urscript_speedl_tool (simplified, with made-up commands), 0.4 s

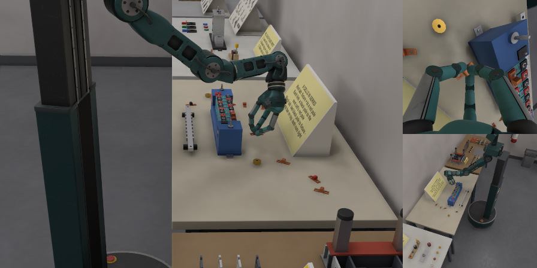R 210 772 1622, -43 90 -5, -56 -22 80, 6, tips 0 -16 151, 3 2 150, -12 7 152. Base. Camera 856, 1 44 90, 100 -3 0

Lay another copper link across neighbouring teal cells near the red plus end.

speedl(in_tool([-0.037, 0.219, -0.088, 0.47, 0.16, -1.14]), a=5)
rq_move(255)
set_thumb([0.000, 0.000, 0.000])
set_index([0.000, 0.000, 0.000])
set_middle([0.000, 0.000, 0.000])
set_base([0.000, 0.000, 0.000])
